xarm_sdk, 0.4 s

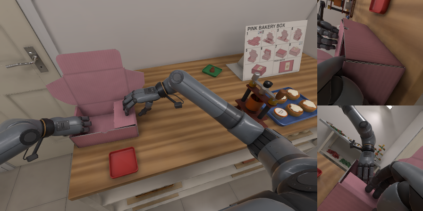R 536 -39 948, 5 49 -87, 6 87 49, 42, tips 16 18 124, 26 77 125, 6 76 124, -15 76 121. L 566 192 885, 57 -7 -82, 7 100 -4, 19, tips 16 -27 124, 25 -62 124, 6 -62 125, -14 -63 121. Base. Head -17 47. Camera 125 -22 1420, 65 -19 -73, -29 -96 0
right.set_servo_cartesian([535.6, -39.3, 947.7, 150.8, 0.5, 175.5])
right.set_gripper_position(373)
right.move_thumb(16.3, 17.5, 123.5)
right.move_index(26.2, 76.6, 124.8)
right.move_middle(5.6, 75.6, 124.0)
right.move_ring(-15.2, 76.2, 121.2)
left.set_servo_cartesian([565.5, 192.4, 884.8, -177.0, 35.0, 177.8])
left.set_gripper_position(167)
left.move_thumb(15.6, -26.9, 124.4)
left.move_index(24.9, -62.2, 124.2)
left.move_middle(5.6, -62.4, 124.7)
left.move_ring(-14.0, -63.3, 121.2)
base.move(0.0, 0.0, 0.0)
head.move(-16.6, 47.2)

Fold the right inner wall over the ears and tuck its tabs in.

right.set_servo_cartesian([535.7, -33.4, 931.4, 167.3, 0.4, 175.7])
right.set_gripper_position(375)
right.move_thumb(16.4, 17.5, 123.6)
right.move_index(26.3, 76.1, 124.9)
right.move_middle(5.6, 76.1, 124.4)
right.move_ring(-15.3, 76.3, 121.3)
left.set_servo_cartesian([565.2, 190.9, 881.8, -176.9, 35.1, 177.7])
left.set_gripper_position(26)
left.move_thumb(17.6, -34.1, 122.3)
left.move_index(25.2, -61.8, 124.2)
left.move_middle(5.6, -62.1, 124.3)
left.move_ring(-14.3, -62.4, 121.0)
head.move(-16.5, 47.2)
